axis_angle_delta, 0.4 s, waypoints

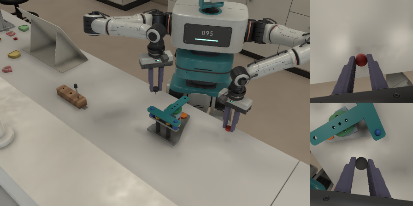R 338 -190 184, -1 0 -100, 42 -91 0, 26. L 390 141 64, 0 0 -100, -50 -87 0, 26. Base. Camera 1403 4 966, -77 -14 -62, -19 98 1

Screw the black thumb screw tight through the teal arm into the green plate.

right position: 3.5 8.3 0.5; rotation: 0.01 -0.02 1.00 30.6; gripper: 1.6
left position: -0.1 0.0 -0.1; rotation: -0.39 -0.37 0.84 0.6; gripper: 0.0
base: 0.0 0.0 0.0
